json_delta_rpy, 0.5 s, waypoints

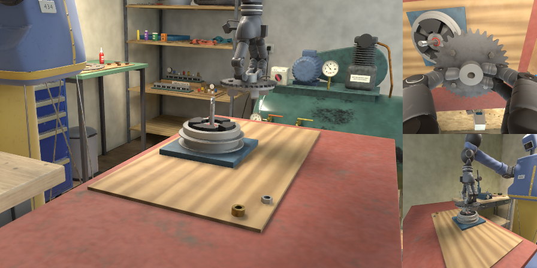R 874 -131 202, 1 0 -100, 29 96 0, 37, tips 0 -30 159, 15 30 160, -15 30 160. Camera 1045 -1259 374, -25 92 -29, 96 27 3

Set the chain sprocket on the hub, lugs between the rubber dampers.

{"arm": {"position": {"x": -77.6, "y": -100.0, "z": 42.2}, "rotation": {"roll": -0.2, "pitch": 0.6, "yaw": 6.9}, "grip": 0.15, "thumb": {"thumb_x": 0.0, "thumb_y": 19.5, "thumb_z": -10.8}, "index": {"index_x": 0.0, "index_y": -15.3, "index_z": -7.2}, "middle": {"middle_x": 0.0, "middle_y": -15.3, "middle_z": -7.3}}}
